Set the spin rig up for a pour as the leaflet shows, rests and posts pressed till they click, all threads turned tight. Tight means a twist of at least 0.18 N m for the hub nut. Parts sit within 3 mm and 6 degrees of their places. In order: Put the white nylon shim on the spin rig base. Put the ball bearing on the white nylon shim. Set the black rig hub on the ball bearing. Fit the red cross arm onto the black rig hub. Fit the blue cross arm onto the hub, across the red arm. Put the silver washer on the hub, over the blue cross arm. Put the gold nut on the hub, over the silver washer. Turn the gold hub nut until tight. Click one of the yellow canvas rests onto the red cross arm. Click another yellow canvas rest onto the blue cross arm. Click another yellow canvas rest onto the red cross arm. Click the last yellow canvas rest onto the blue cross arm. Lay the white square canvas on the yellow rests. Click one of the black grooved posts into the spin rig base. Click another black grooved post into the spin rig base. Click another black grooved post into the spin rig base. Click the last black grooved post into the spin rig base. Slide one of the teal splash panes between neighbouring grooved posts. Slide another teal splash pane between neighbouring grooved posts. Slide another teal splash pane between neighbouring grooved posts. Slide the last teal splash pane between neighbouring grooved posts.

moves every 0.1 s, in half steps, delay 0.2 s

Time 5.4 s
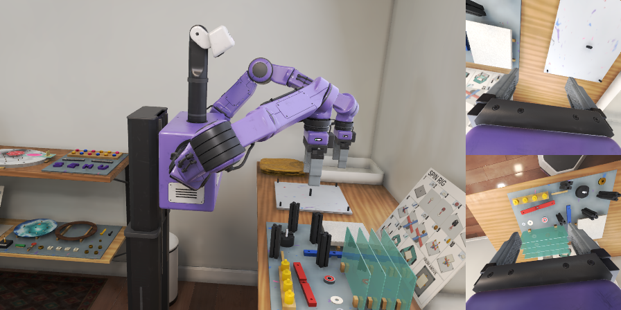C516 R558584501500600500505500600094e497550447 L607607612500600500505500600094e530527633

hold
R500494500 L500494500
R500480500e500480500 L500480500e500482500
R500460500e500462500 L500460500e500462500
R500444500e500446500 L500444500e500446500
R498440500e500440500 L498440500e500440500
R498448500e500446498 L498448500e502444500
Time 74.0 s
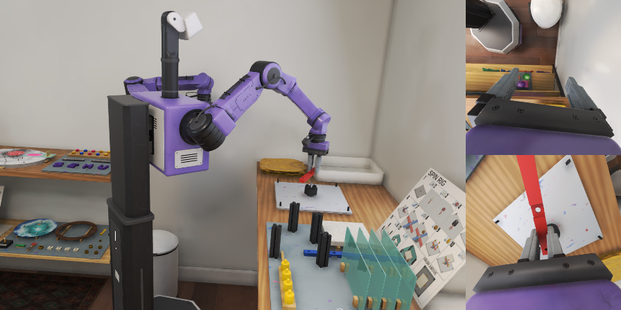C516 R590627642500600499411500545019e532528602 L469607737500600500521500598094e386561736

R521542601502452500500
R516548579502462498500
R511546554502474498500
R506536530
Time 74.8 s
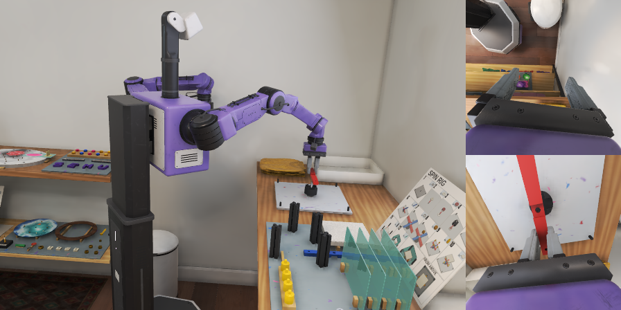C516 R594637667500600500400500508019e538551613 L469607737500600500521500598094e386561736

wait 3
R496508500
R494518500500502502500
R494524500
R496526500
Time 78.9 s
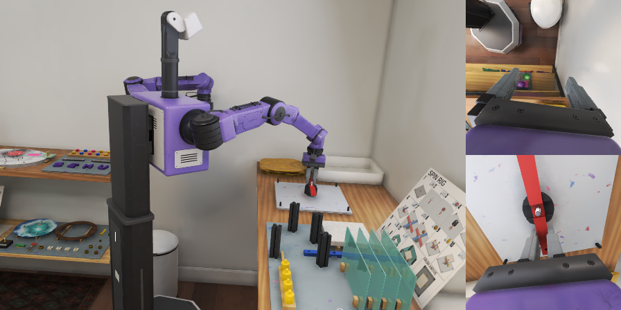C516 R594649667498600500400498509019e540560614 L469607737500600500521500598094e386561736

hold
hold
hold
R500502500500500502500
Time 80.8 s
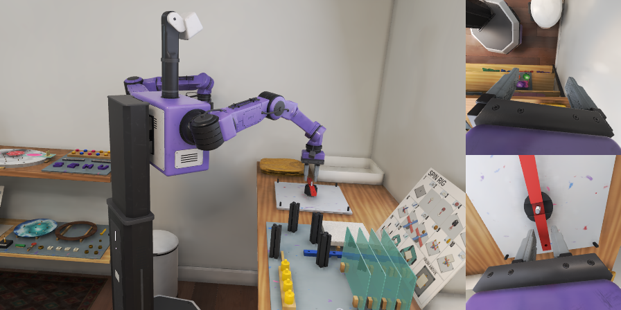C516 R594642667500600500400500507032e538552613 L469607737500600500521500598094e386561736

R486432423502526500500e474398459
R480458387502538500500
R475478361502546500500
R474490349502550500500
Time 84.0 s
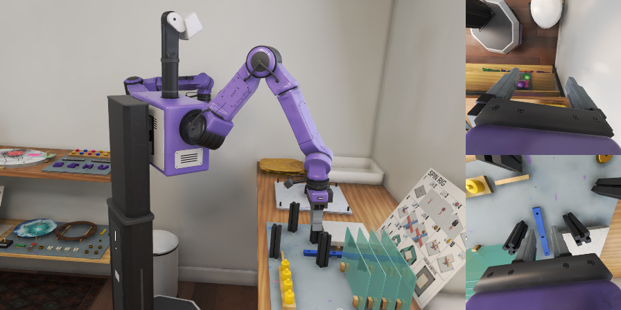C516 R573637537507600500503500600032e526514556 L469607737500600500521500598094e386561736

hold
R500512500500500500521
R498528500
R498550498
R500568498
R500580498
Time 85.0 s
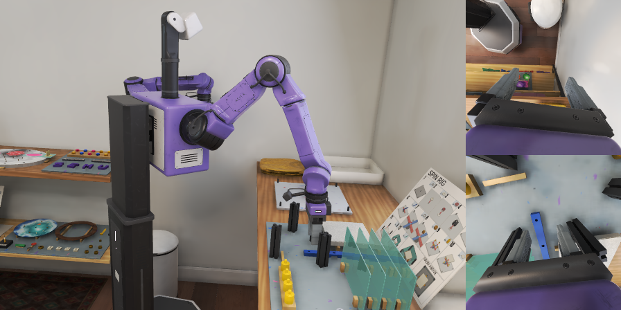C516 R573651536506600500503500600053e535523551 L469607737500600500521500598094e386561736

R500532500
hold
hold
hold
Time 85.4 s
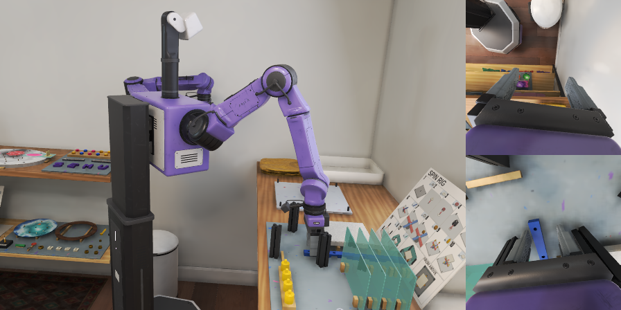C516 R573658536507600500503500600053e538526550 L469607737500600500521500598094e386561736

hold
hold
R498500500500500500460
R500500500500500500460
R500500500500500500460
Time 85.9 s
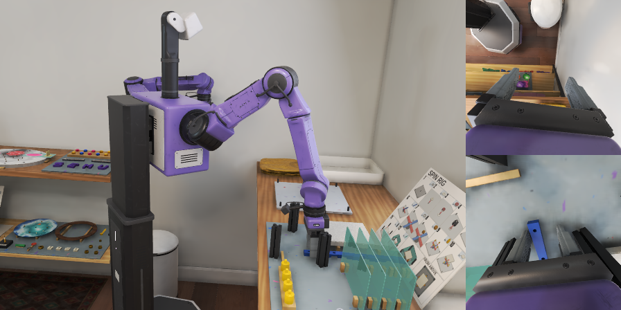C516 R573659536507600500503500600044e538527549 L469607737500600500521500598094e386561736

R500500500500500500481
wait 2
R500494500
R500478500
R500450500
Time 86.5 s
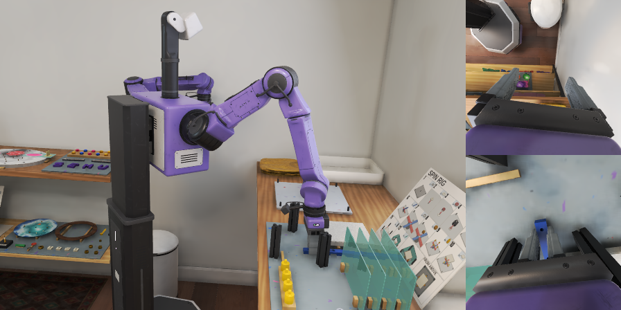C516 R573659536507600500503500600019e538527549 L469607737500600500521500598094e386561736

R500414500
R500384502
R498366502
R501366520
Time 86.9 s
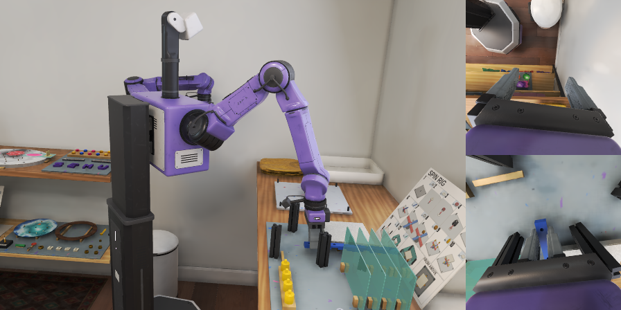C516 R573649536508600500503500600019e533520552 L469607737500600500521500598094e386561736

R503380548
R508406584
R510436616500502502500
R513462637
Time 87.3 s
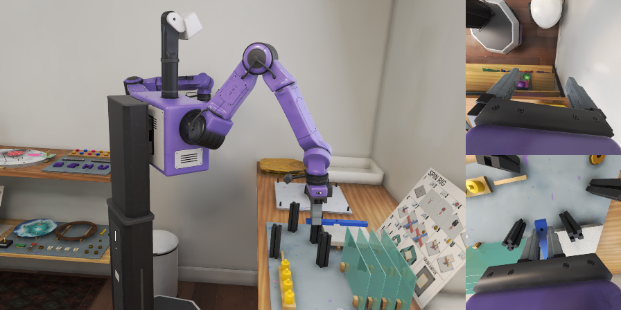C516 R573630542508600499503500600019e521510561 L469607737500600500521500598094e386561736

R512482650
R512492654
R510498656
R510500656502502500500
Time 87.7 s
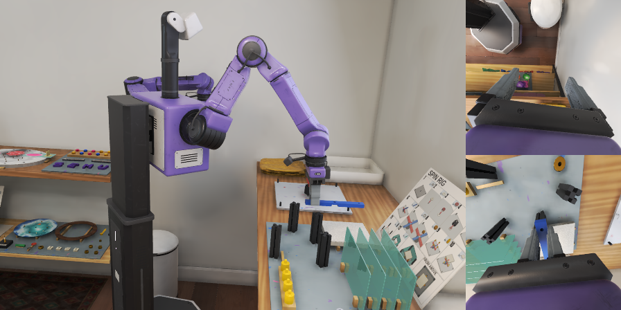C516 R575625562507600499504501600019e517508575 L469607737500600500521500598094e386561736

R510502656
R510502658
R508504658
R508502658
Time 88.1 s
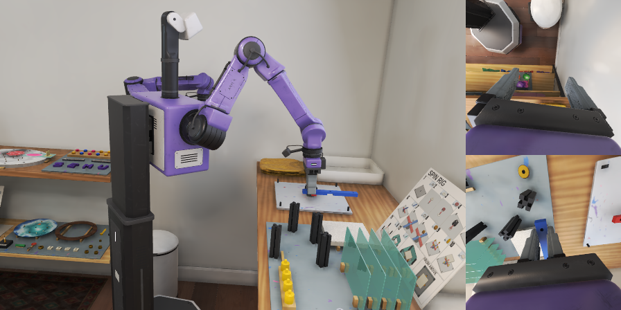C516 R576625585507600499505501600019e515509588 L469607737500600500521500598094e386561736

R506502658502502500500e484530583
R504504658e490530573
R502504660e501530554
R500508658e516528533
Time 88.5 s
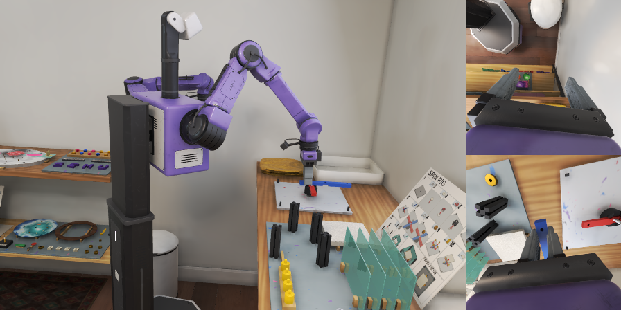C516 R578625609507600498506501600019e513513600 L469607737500600500521500598094e386561736

R502510656e526532529
R502516654e534538528
R502522654502502500500e540546532
R499532642e542554534
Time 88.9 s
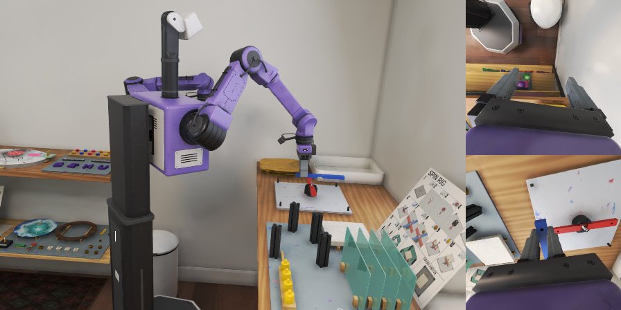C516 R577627632507600498506501600019e515518606 L469607737500600500521500598094e386561736

R498544622e542558534
R499548592e534554530
R499546558
R500536530
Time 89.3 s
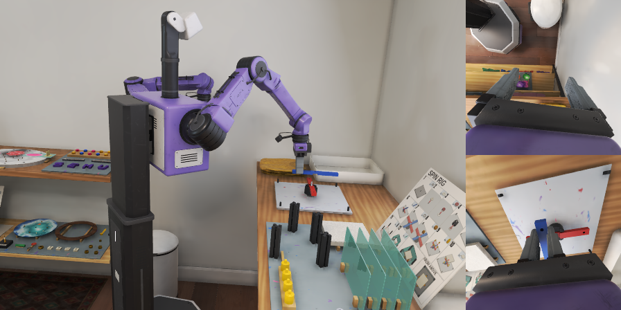C516 R577631650507600498507501600019e520524610 L469607737500600500521500598094e386561736

R501522512
hold
hold
hold
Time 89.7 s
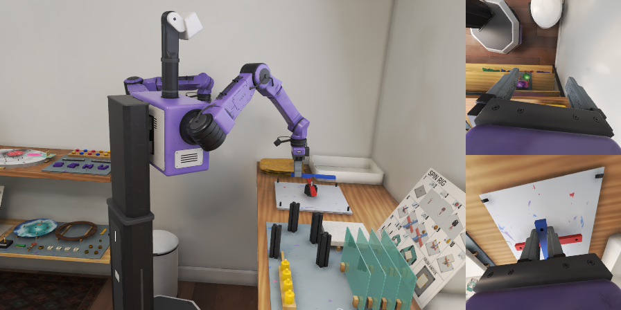C516 R577637656507600499507500600019e523530613 L469607737500600500521500598094e386561736

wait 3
R498510500
R496518500
R496526500
R498526500
R498524498
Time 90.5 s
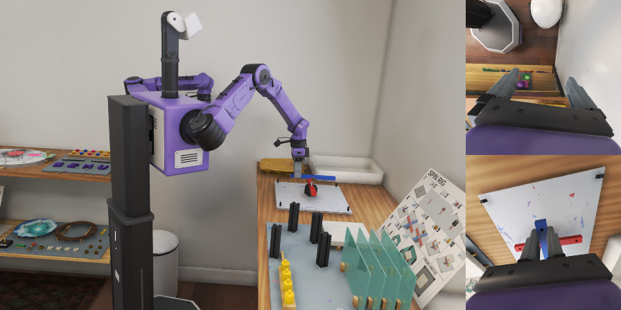C516 R577638656507600499507500600019e523531614 L469607737500600500521500598094e386561736

R500520498
R500518498
R500514500
R500510500
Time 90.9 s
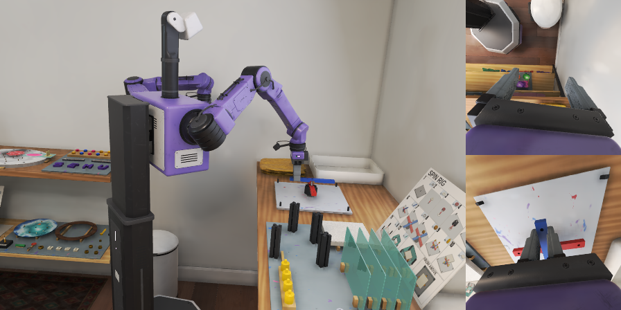C516 R576642656507600499507500600019e524532615 L469607737500600500521500598094e386561736

hold
hold
hold
R498506500494500498500e498508508
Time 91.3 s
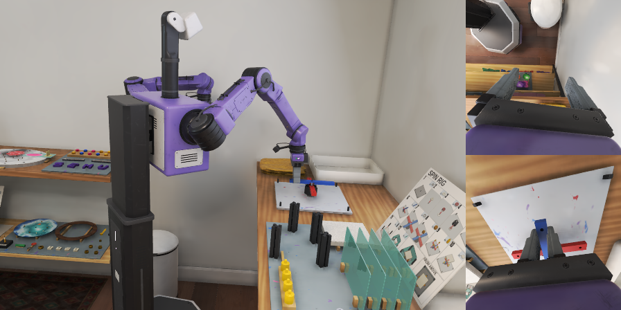C516 R577644656507600499507500600019e524534615 L469607737500600500521500598094e386561736

R496512498486500497500e497514514
R494516498482500495500e497522520
R496516498482500495500e499522518
R500514498e505518510
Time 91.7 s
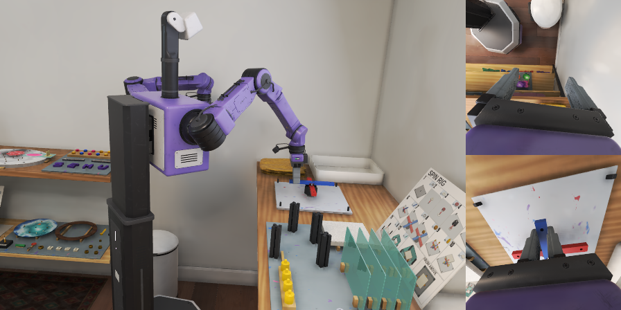C516 R576645656508599494507505600019e524535617 L469607737500600500521500598094e386561736

R504508500e510512499
R506504498e514508495
R506502498e515504489
R502500498e513500489
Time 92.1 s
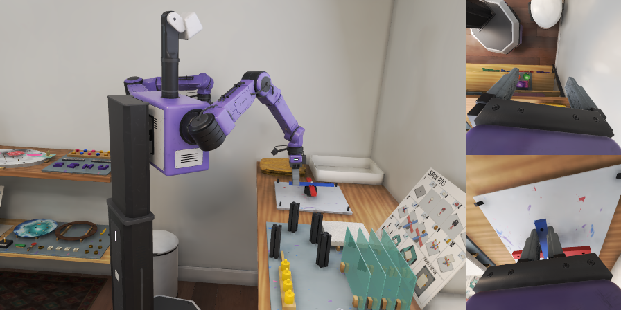C516 R576647656510599489507510599019e524537618 L469607737500600500521500598094e386561736

R498502498500500502500e513500489
R496502498e512502491
R494506498500500504500
R498504498
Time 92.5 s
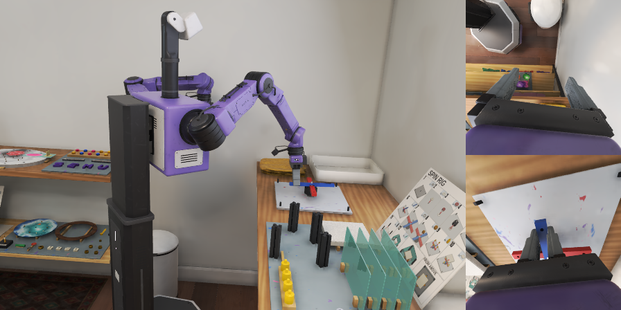C516 R577647656509599489506510599019e527537616 L469607737500600500521500598094e386561736

R502504498
R504504498
R506504500
R504502504500502504500
